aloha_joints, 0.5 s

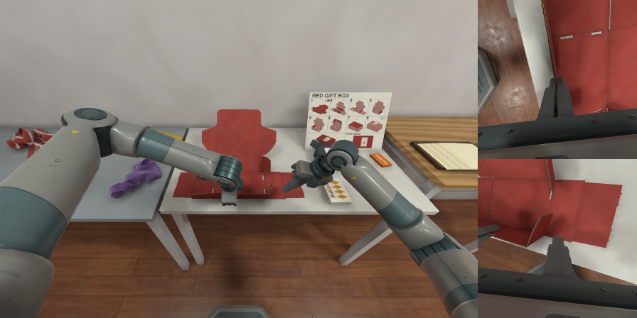R joints 35 40 -33 120 -116 92 -129, 560 -186 875, 22 39 -89, 6 -92 -39, 0. L joints 87 19 -110 118 -123 78 16, 547 31 845, 35 0 -94, 94 0 35, 3. Torso joints 708. Base. Head 0 43. Camera 138 -1 1437, 72 0 -69, 1 -100 0
[1.526, 0.340, -1.915, 2.063, -2.143, 1.359, 0.281, 0.02, 0.607, 0.703, -0.569, 2.093, -2.030, 1.608, -2.251, 0.00, 0.708, 0.000, 0.000, 0.000, 0.006, 0.756]

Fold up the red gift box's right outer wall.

[1.505, 0.501, -1.860, 2.146, -2.194, 1.204, 0.259, 0.00, 0.443, 0.726, -0.723, 2.379, -2.637, 1.585, -2.147, 0.00, 0.706, 0.000, 0.000, 0.000, 0.005, 0.756]
